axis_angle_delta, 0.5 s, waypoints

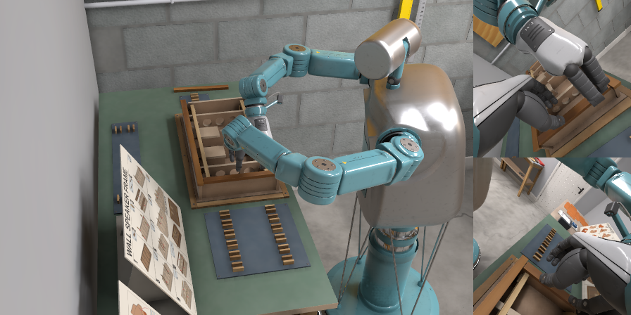R 465 126 128, -1 1 -100, -29 96 1, 29, tips 15 25 124, 21 68 125, 5 69 126. L 544 150 130, 0 -4 -100, -29 96 -4, 29, tips 15 -25 125, 21 -68 126, 4 -69 125. Base. Camera 384 1507 1197, 9 -79 -61, -99 -12 1

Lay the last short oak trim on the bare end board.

right position: 0.0 0.0 0.4; rotation: 0.36 0.89 -0.28 0.1; gripper: 2.9; thumb: 0.0 0.0 0.0; index: 0.0 0.0 0.0; middle: 0.0 0.0 0.0
left position: 0.0 0.0 0.4; rotation: -0.09 0.99 -0.07 0.1; gripper: 2.9; thumb: 0.0 0.0 0.0; index: 0.0 0.0 0.0; middle: 0.0 0.0 0.0
base: 0.6 -0.3 -0.3
